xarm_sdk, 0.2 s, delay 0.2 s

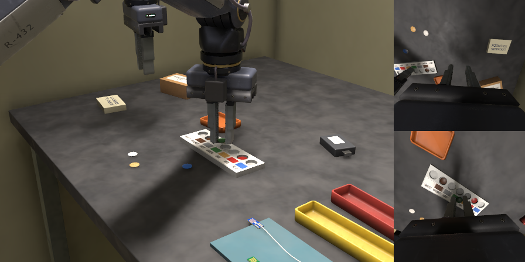R 566 -1 39, -1 0 -100, 76 -65 0, 16. L 491 192 127, 0 0 -100, 0 100 0, 30. Camera 237 -725 393, 33 85 -40, 93 -38 -3
right.set_servo_cartesian([566.4, -1.2, 38.9, -179.9, 0.5, 49.8])
right.set_gripper_position(124)
left.set_servo_cartesian([490.7, 191.6, 127.4, 179.9, -0.1, -180.0])
left.set_gripper_position(232)

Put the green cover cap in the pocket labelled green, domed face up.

right.set_servo_cartesian([577.0, 7.7, 29.9, -180.1, 0.2, 49.7])
right.set_gripper_position(100)
left.set_servo_cartesian([490.5, 191.4, 127.4, 179.8, -0.1, -180.0])
